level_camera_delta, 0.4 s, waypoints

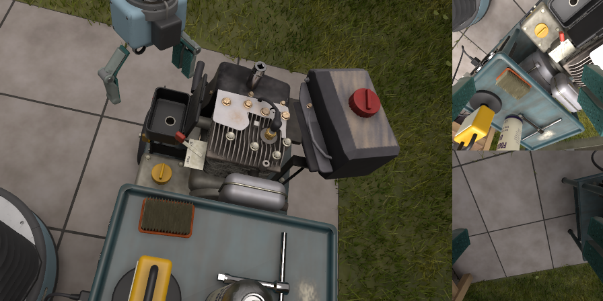R -166 542 -259, 0 100 0, 37 0 93, 120. L -17 479 329, 4 98 -18, 78 8 62, 111. Camera 1329, 19 89 42, 98 -21 0

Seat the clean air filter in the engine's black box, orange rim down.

R500500500 L528529445485547489500
